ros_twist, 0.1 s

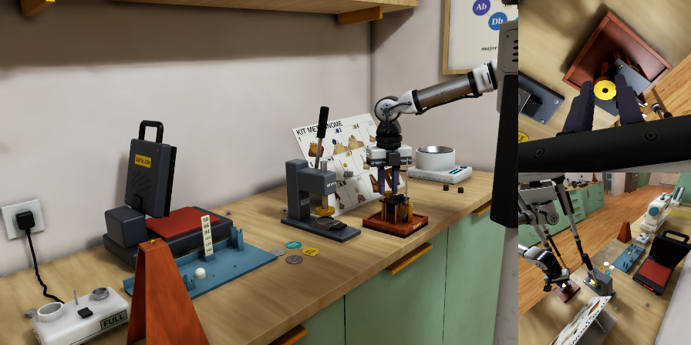R 717 -25 102, 0 0 -100, -21 -98 0, 24. Camera -248 562 446, 95 -22 -24, -24 -97 -7

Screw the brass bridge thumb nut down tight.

twist: {linear: {x: -0.002, y: -0.009, z: 0.000}, angular: {x: 0.04, y: -0.07, z: -0.68}}
gripper: {position: 0.039}
